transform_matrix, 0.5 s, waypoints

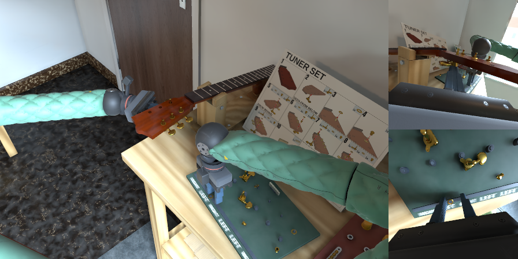R 631 -66 848, -6 -8 -99, -55 -83 10, 34. L 761 155 973, 6 -98 17, -100 -6 0, 0. Base. Camera 73 -295 1719, 62 33 -71, 46 -89 -1
right matrix: 0.834 -0.548 -0.060 0.631 -0.552 -0.830 -0.085 -0.066 -0.004 0.104 -0.995 0.848; gripper: 0.034
left matrix: -0.005 -0.998 0.057 0.761 0.168 -0.057 -0.984 0.155 0.986 0.005 0.168 0.973; gripper: 0.000
base: 0.000 0.000 0.000

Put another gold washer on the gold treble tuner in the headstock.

right matrix: 0.473 -0.880 -0.045 0.630 -0.880 -0.470 -0.063 -0.063 0.034 0.069 -0.997 0.851
left matrix: -0.007 -0.998 0.056 0.762 0.182 -0.057 -0.982 0.154 0.983 0.004 0.182 0.976
